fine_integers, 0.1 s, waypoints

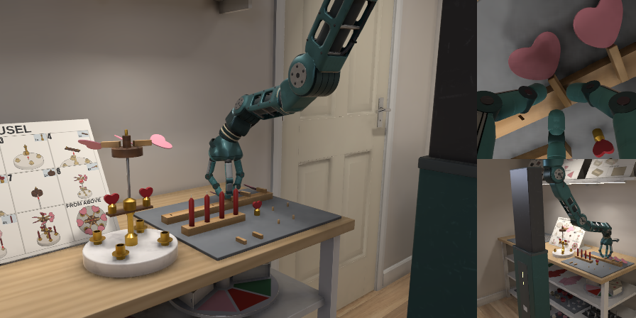R 552 -3 852, -5 0 -100, -84 -53 4, 25, tips 0 -20 152, 18 10 152, -18 10 153. Base. Camera -368 689 1162, 77 -61 -18, -62 -78 0
55243,-277,85151,27332,-15055,-723,2474,0,-2034,15231,1799,1039,15221,-1811,1045,15293,0,0,0

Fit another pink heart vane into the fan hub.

55250,-278,84143,27280,-15173,-701,2531,0,-2068,15226,1726,1024,15243,-1903,1093,15256,-8,0,-1
